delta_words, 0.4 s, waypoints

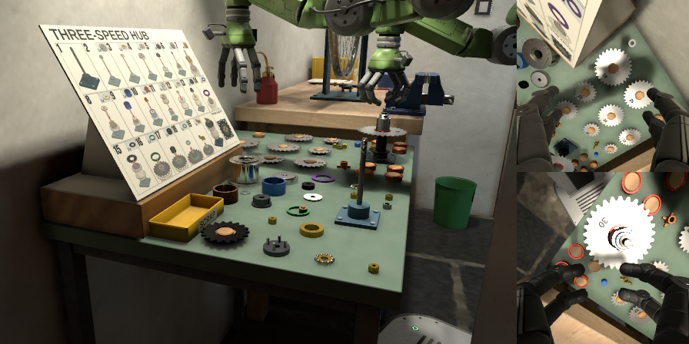R 338 173 1167, 0 100 0, -92 0 -38, 41, tips 19 -29 131, 18 28 131, -18 28 131, -18 -28 131. L -49 114 1101, 0 100 0, -45 0 89, 119, tips 19 68 147, 18 -68 147, -18 -68 147, -18 68 147. Base. Camera 1111, 0 30 95, 100 -1 0

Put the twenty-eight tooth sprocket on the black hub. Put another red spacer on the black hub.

R right 18 down 64 away 72 cw 29 open 1t500500500i500501500m500500500r500499500 L left 37 down 45 away 17 cw 2 open 1t500500500i500500500m500499500r500500500 B500500500
